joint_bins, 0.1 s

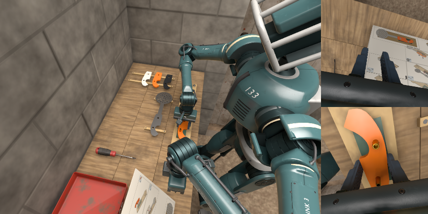R joints 62 40 -99 126 -123 82 12, 286 -117 32, 0 0 -100, 98 -21 0, 47. L joints 118 68 -114 128 99 -85 49, 350 270 240, 1 0 -100, 15 99 0, 26. Torso joints 438. Base. Camera 399 502 878, 1 -66 -75, -100 -3 1

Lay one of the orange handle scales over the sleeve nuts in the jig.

128 128 128 128 128 128 128 138 128 128 128 128 128 128 128 60 128 128 128 128
